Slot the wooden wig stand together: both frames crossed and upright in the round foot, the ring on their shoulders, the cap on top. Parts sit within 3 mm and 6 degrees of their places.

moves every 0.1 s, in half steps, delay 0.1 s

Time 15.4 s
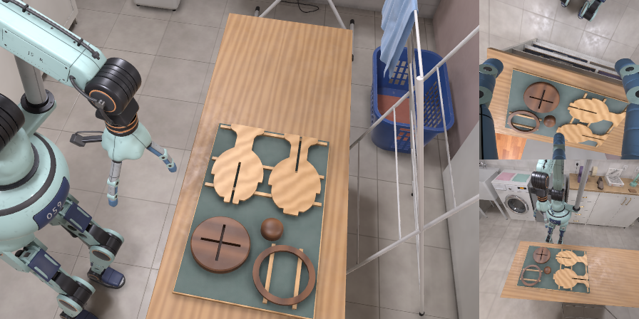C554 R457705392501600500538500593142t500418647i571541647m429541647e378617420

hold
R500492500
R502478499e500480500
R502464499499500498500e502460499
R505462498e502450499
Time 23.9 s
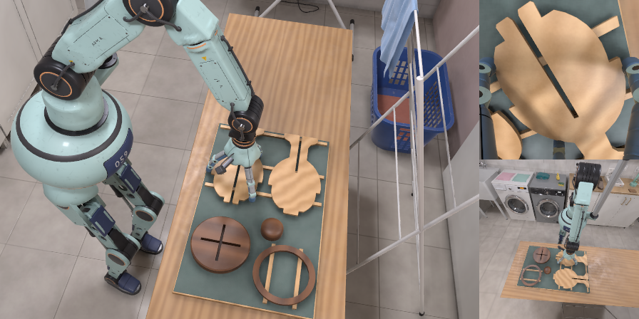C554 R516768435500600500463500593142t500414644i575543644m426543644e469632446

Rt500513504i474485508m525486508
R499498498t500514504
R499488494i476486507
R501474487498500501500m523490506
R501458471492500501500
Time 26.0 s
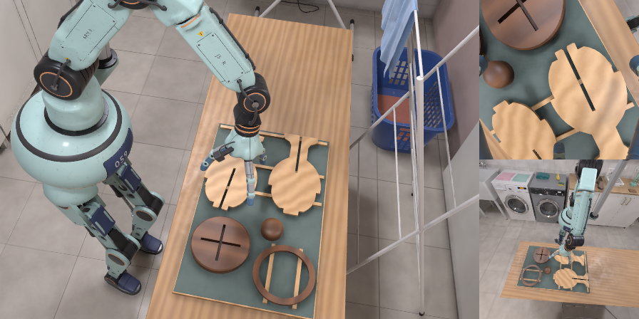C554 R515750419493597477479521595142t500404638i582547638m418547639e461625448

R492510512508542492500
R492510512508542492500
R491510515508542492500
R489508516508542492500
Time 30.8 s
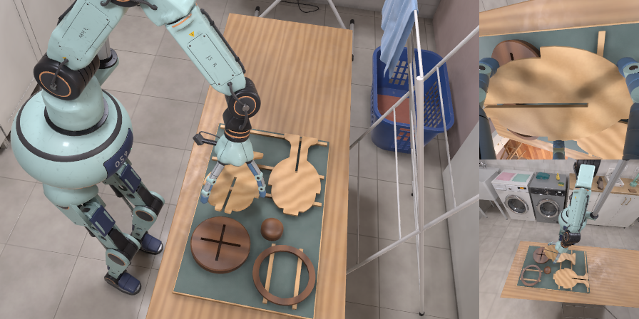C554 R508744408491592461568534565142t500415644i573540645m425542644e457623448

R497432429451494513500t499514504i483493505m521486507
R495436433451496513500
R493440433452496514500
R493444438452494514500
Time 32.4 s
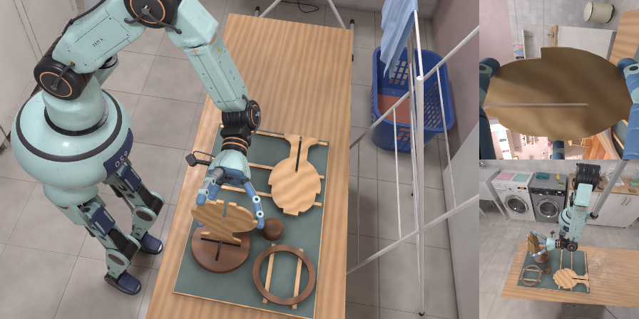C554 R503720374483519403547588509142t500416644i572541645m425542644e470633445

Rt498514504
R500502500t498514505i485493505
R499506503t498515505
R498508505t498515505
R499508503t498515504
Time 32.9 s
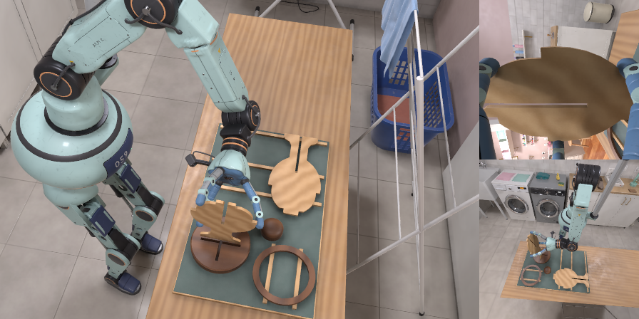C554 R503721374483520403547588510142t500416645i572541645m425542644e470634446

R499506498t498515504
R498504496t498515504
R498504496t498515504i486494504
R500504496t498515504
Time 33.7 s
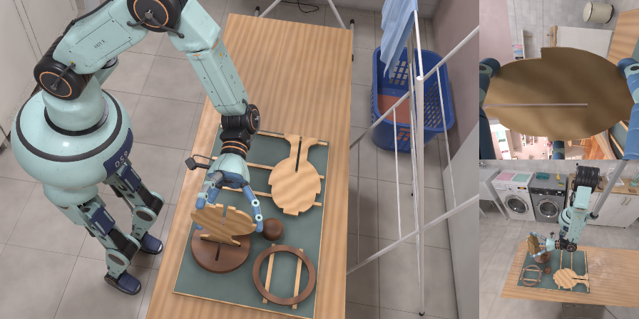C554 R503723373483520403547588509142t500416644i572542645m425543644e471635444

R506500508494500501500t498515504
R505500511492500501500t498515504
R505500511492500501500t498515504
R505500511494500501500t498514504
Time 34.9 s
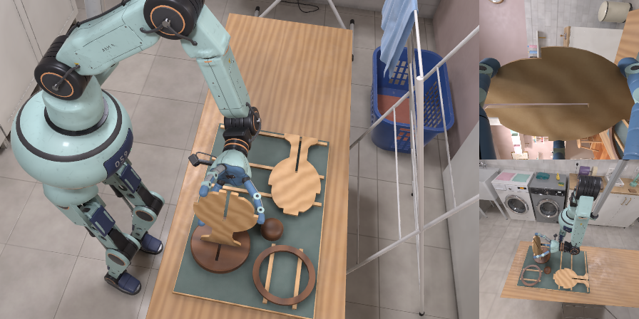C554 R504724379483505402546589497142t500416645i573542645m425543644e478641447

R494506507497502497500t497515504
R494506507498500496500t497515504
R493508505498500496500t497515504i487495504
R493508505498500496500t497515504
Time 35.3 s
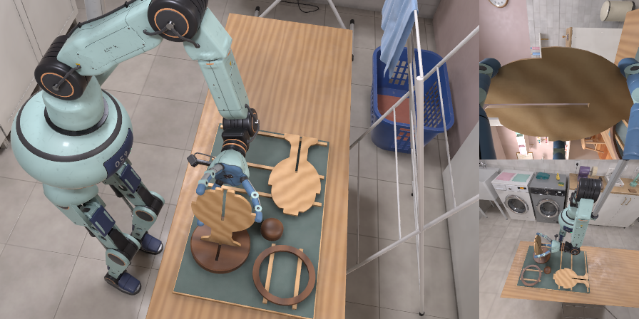C554 R502725380482504402549587494142t500416645i573542645m425543644e479643447

R495508504t497515504
Rt497515504i488496504
Rt497515505
R500502500t497516505
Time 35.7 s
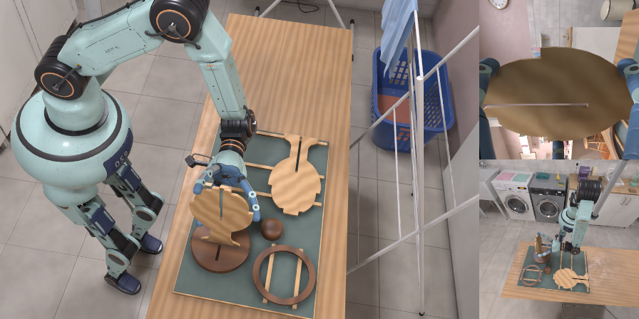C554 R502726381482503402550586494142t500415644i572541645m424541644e480643448

Rt497516505
R500502500500500500500t498511504i493497503m516489506
Rt499503501i498499501m504497502
Rt500499500i501501500m499501499
Rt500497499i503502499m497502498
Rt500495497i505504497m496503496
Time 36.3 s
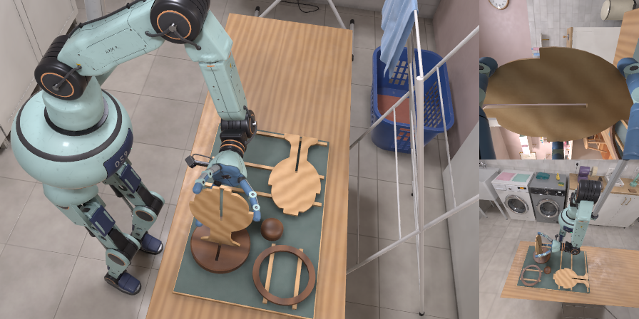C554 R502727381482503402550586493142t500413643i573542645m423542643e480644447

Rt500487492i512507492m488509490
Rt500491493i509506493m491507492
Rt500495497i506503495m496504497
Rt500501500m503499502
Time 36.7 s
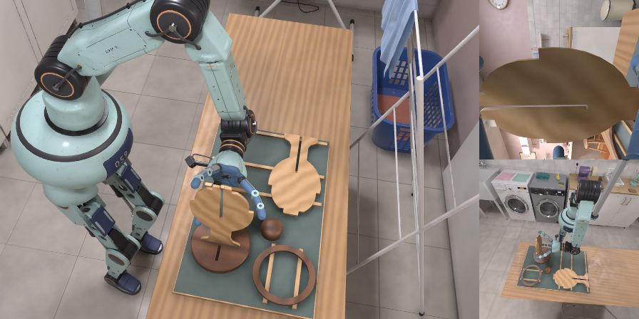C554 R502727381482503402550586494142t500402636i583548638m413550635e480644447

Rt500502501
R502500504
R504500514
R508502527
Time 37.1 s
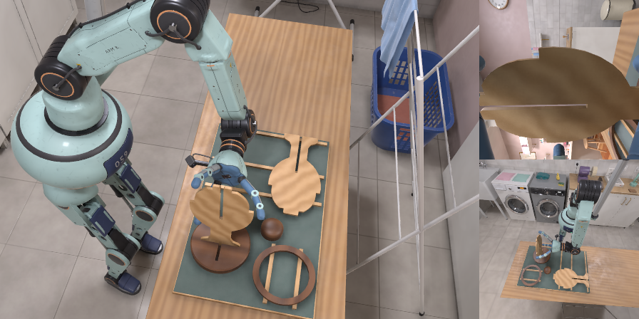C554 R502727382482503402550586494142t500404637i583548637m417548637e480644448

R519510540504500500500
R533520545513500499500i499500500
R542526541528500494500
R546526536541500493500
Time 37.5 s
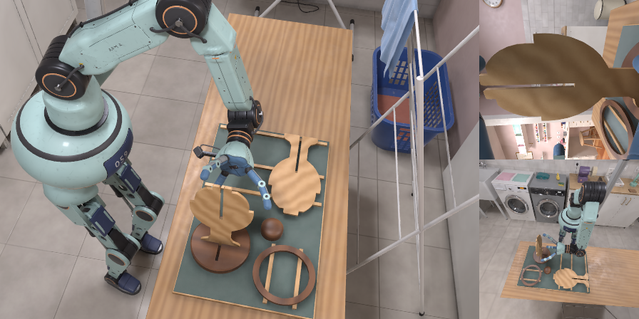C554 R509731391482514403551586503142t500404637i583548638m417548638e481643454

R545524533547498493500
R547524532550498494500
R549526533550498494500
R552526534547498493500
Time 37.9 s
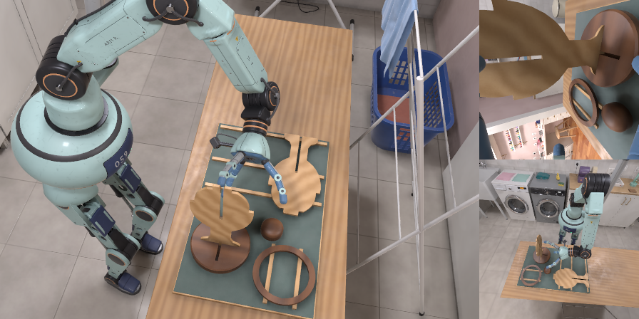C554 R519738399485548414555577533142t500404637i583548637m417548638e476638456

R553526536547498493500
R554526540549498492500
R554526540549496492500
R553526540549496492500
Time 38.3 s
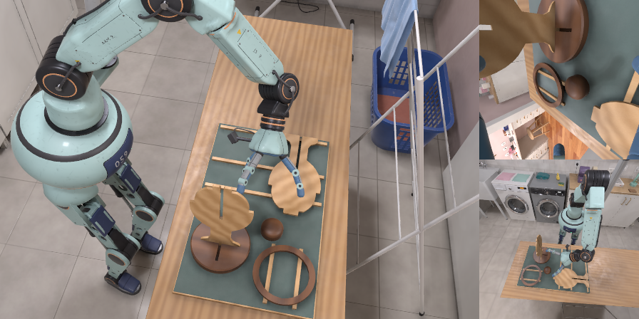C554 R531744409490576436558557558142t500404637i583548637m417548638e475636454

R553526540550498494500
R549526538548498494500
R546526536549498492500
R544526535549498492500
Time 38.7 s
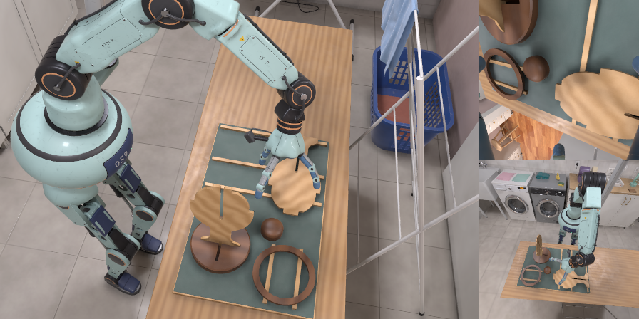C554 R543750418495594466559530575142t500404637i583548637m417548638e476639450

R535528531543498494500
R528528525539498494500
R522528521533500495500
R515528515523500497500
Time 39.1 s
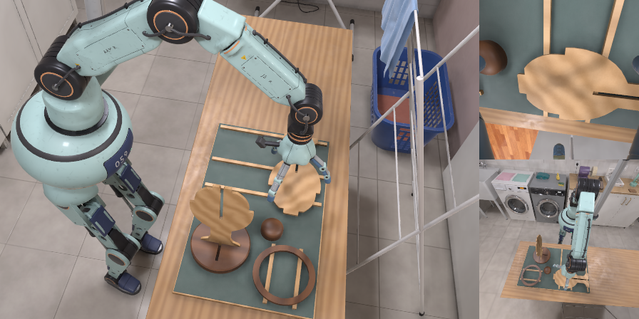C554 R550756425500600494559505580142t500404637i583548637m417548638e480644445

R508528509514500498500
R504522505508500499500
R501512502
hold
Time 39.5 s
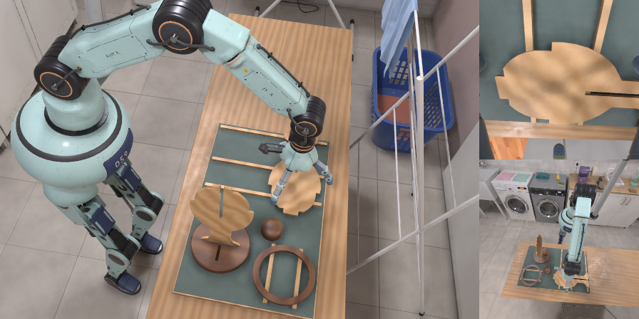C554 R552760427501600501559499581142t500404637i583548637m417548638e482647443

hold
R498508501
R498516501
R498524501
R500524500
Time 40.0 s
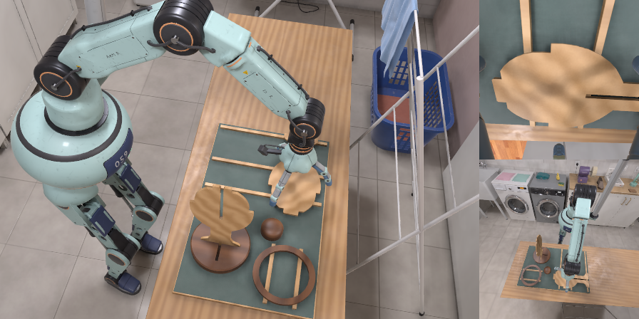C554 R551762427501600501559499581142t500404637i583548637m417548638e483649443

R500522500
R500518500
R500512500501498502500
R500508500
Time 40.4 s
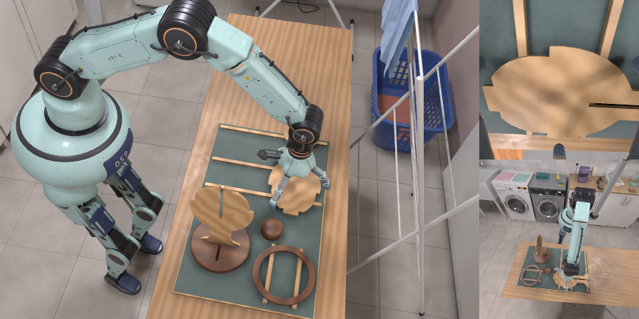C554 R551767427501600501559499581142t500404637i583548637m417548638e484651443

R500506500500500500500
hold
hold
hold
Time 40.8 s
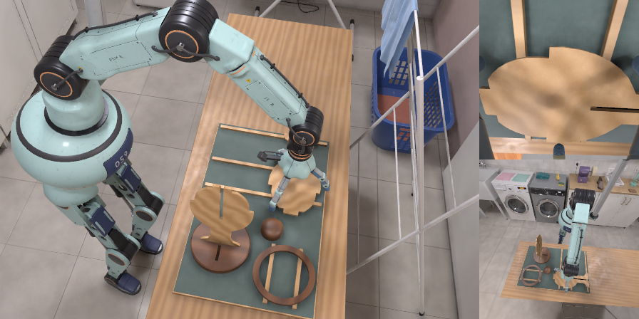C554 R551768427500600501559499581142t500404637i583548637m417548638e484651443

Rt500510507i492495506m510495507
Ri492495506
Rt500510507i492496507m509495507
Rt500509504i493496505m509495504
Rt500498499i492496504m498501499
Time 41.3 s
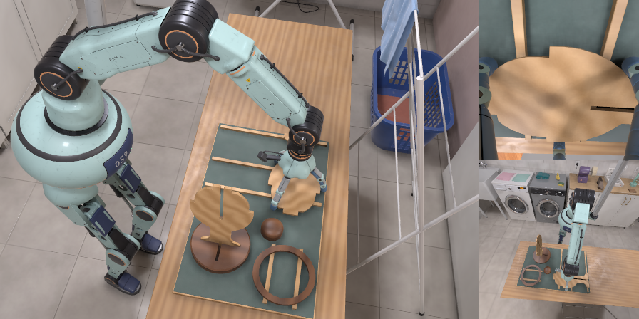C554 R552768427500600501559499581142t500414645i575543644m424544644e484651443

Rt500499499i497498501m504497502
Rt500506502i490494504m513492506
R500500500t500513504i482489506m522487508
R499492498t500515505i478488507m524487508
R502480495
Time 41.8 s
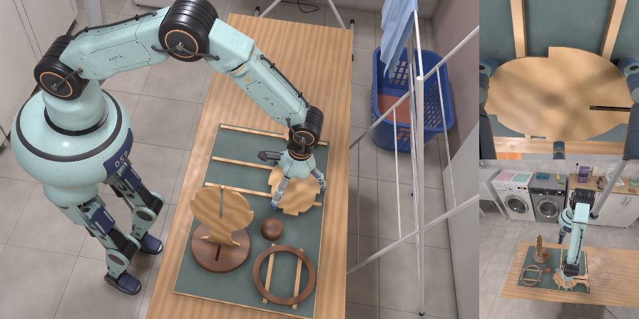C554 R551768427500600501559499581142t500415644i573541645m425543644e484651443

R505462487497498499500i479490506
R506444480494494496500i479491506
R507424471488490488500m523487508
R506408465483484481500
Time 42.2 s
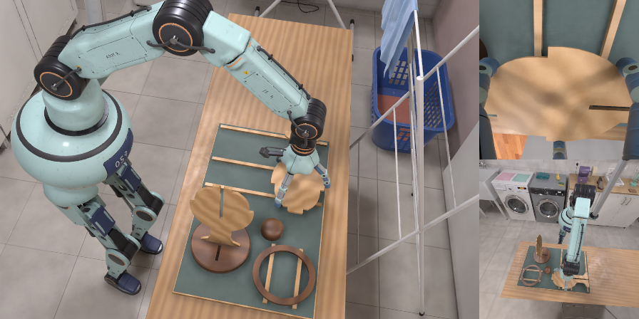C554 R553758423503600498556500583142t500415645i572540645m425543644e482647443

R505402461476478475500
R503406462473478473500
R497410464475478472500
R496408460474476470500
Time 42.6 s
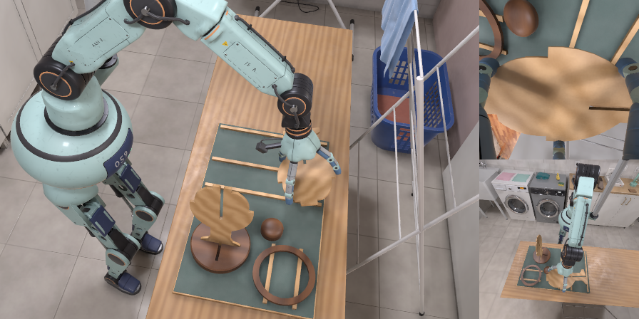C554 R554737415523596482543506590142t500415645i572540645m425543644e470633445

R491408460474476470500
R490408463474476470500
R488406462472478471500i479492506
R483404462472478471500
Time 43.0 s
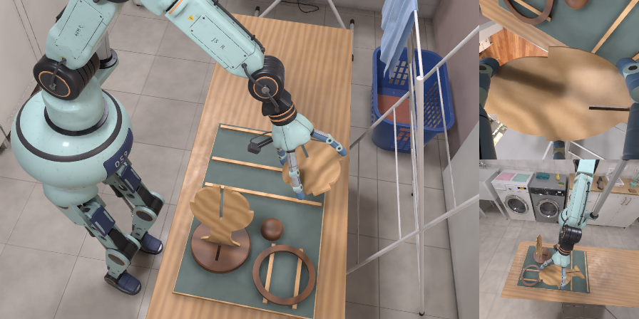C554 R553713404552580470527518594142t500415645i572541645m425543644e449619448

R478404459473478473500
R473404459471478473500
R469406459468480472500
R465406459468480472500
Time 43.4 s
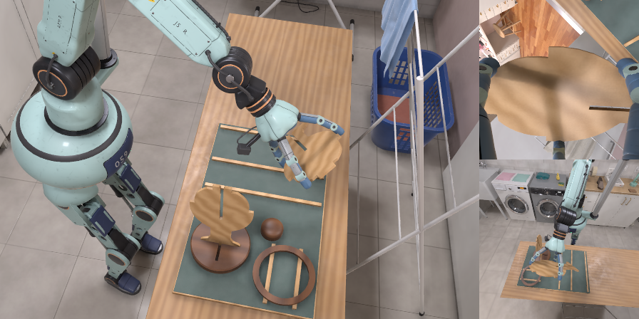C554 R549694397570562465518533593142t500415645i572541645m425543644e438613450

R459408461467480475500
R455412463466480478500
R451416462464480478500
R445418465463482479500
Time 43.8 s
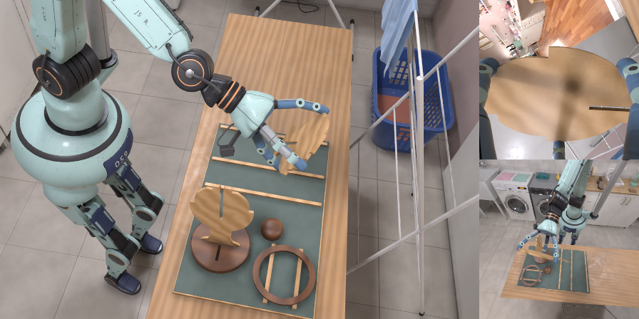C554 R540674388585539464511553584142t500415645i572541645m425543644e424609454

R441426469463482481500i478492506
R438434473462482484500
R432440475461482484500
R429450478461482486500
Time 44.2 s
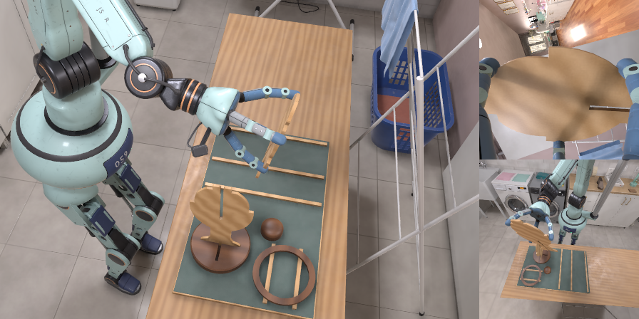C554 R526657382594516469509574567142t500415645i572541645m425543644e417608459

R428462481462482488500
R428474485467484490500
R434490489477488493500
R446508495488492497500
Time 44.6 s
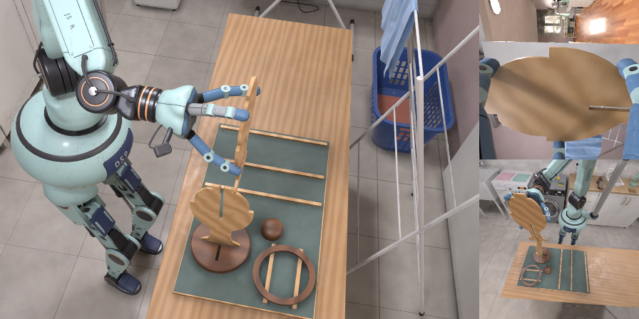C554 R508649378598501480508589545142t500415645i572542645m425543644e416608461

R466518497495494498500
R484520498
R495516498
R497508499
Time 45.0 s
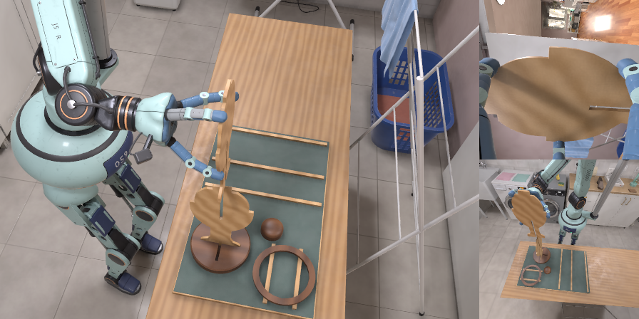C554 R503653378598500482508590543142t500415645i572542645m425543644e416608460

hold
R500500500
hold
R500504500
R499510503501500502500
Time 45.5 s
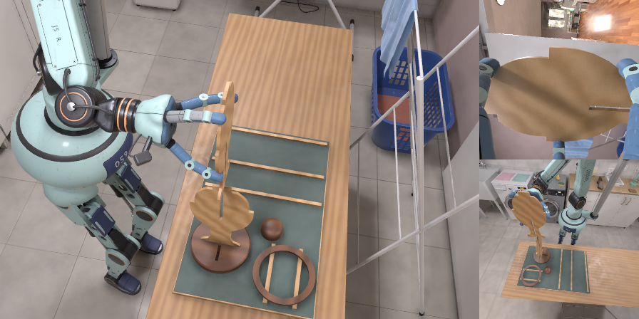C554 R503654378598500482508590543142t500415645i572542645m425543644e417608459

R499514503
R498514501
R500514500t500512504i478492506m524488508
R500514500
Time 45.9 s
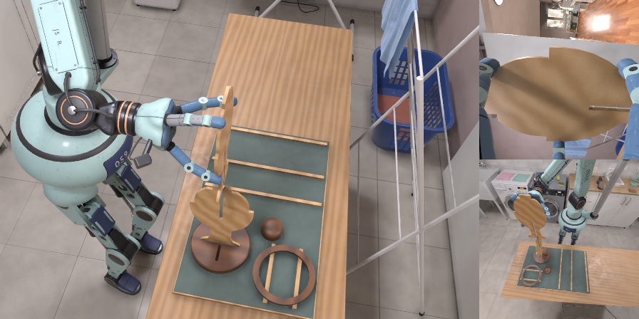C554 R503656378598501482507590543142t500415645i572542645m425543644e417608458

R500522500
R500532500
R500544500
R500558500
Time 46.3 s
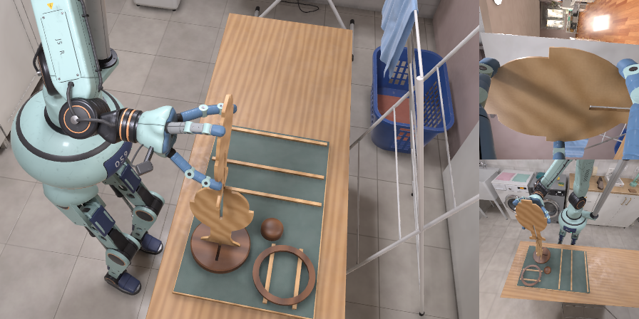C554 R503662378598500482507590543142t500415645i571542645m425543644e418608455

R500568500
R500576500
R500574500
R500562500
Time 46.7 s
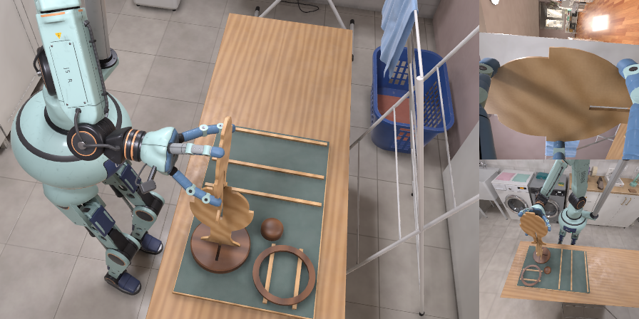C554 R503680378598500482508590543142t500415645i571542645m425543644e424611441

R500548500
R500532500
R500518500
hold
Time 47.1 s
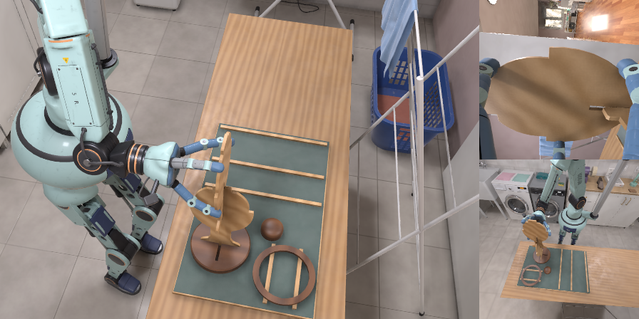C554 R503688378598500482507590543142t500415645i571542645m425543644e427614435

hold
R500500500
hold
R500504500
R499512498499500498500
R499520498t499512504i477492506m525488508
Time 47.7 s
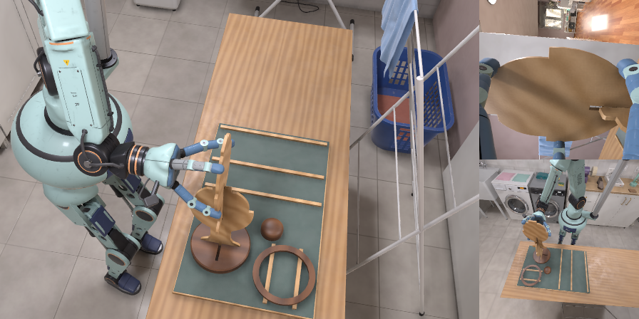C554 R503688378598501482507590543142t500415645i571542645m425543644e427614434

R500524500
R500534500
R498550496
R499564492502498499500
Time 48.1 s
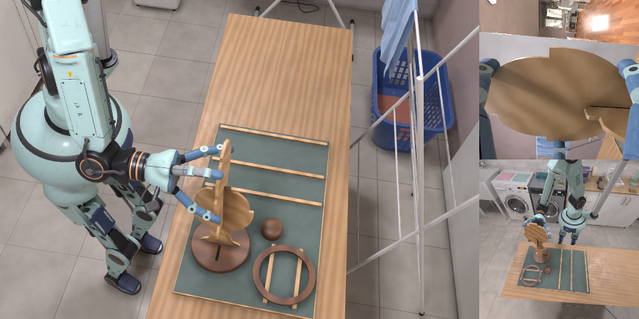C554 R503695378598500482508590543142t500416645i571542645m425544644e431618425

R500572491504498500500
R499572494504500500500
R498566496
R498552496502500499500
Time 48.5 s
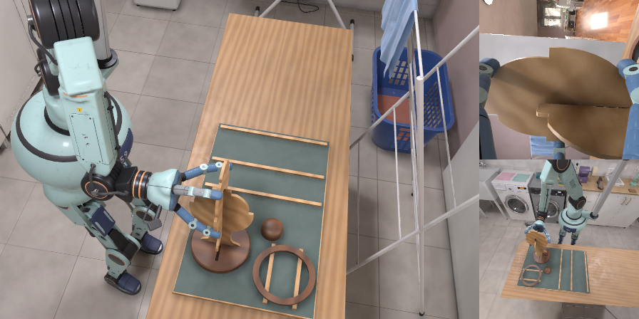C554 R503711377598500483508589545142t500416645i571542645m425544644e437629411

R501538497t499511504
R500524500
R500516500
R500510500t499511503
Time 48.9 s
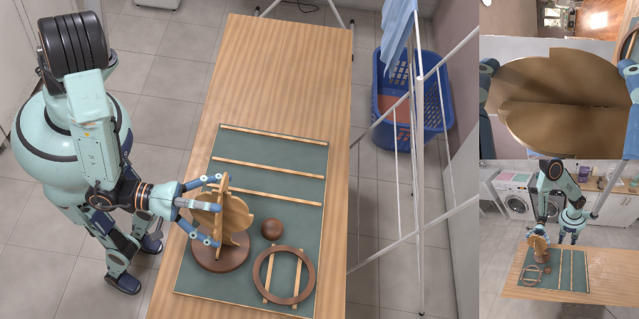C554 R503719376598500483508589545142t500415645i571542645m425544644e439634406

hold
hold
hold
R498502501500502500500
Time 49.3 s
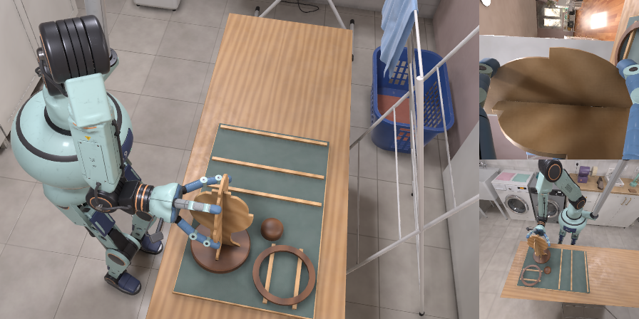C554 R503719376598500483508589546142t500416644i571542645m425544644e439634405

R498504501
R498506501t499511504m526489508
R498506501t499511504
R500504500t499511504
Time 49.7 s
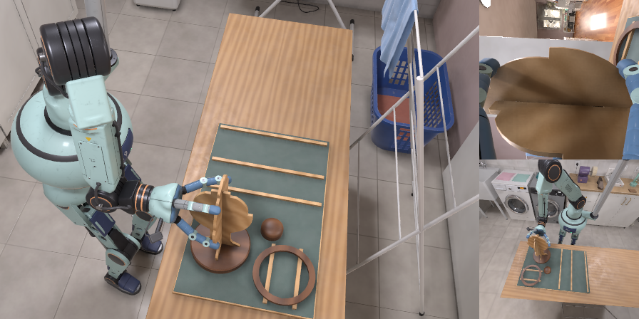C554 R502721376598500482509589546142t500416645i571542645m425544644e439635405

R503502501t499511504i477491506
R504502500t499511503
R504500500t499511503
R505500498t499511503
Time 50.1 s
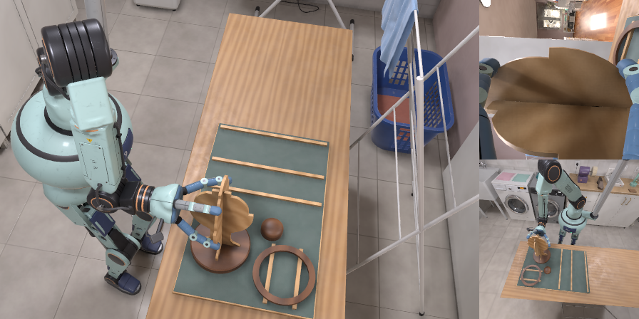C554 R503721376598500482509589546142t500416645i571542645m425544644e440635405

Rt499511504
R502502499500500500500t499511504
R498504501t499511504
R496504502t499511504
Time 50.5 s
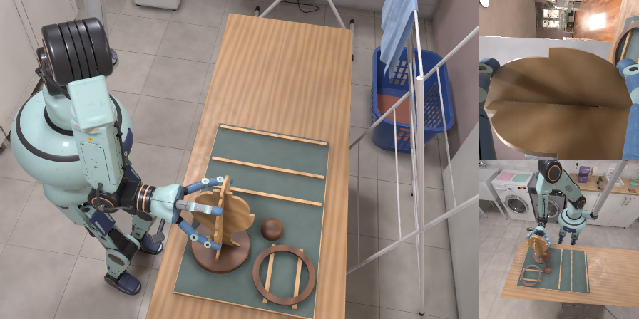C554 R503721376598501482508589546142t500416645i571542645m425544644e440635405

R496504500t499511503
R498504501t499511503
R501506502t498511503
R502506504497500499500t498511504
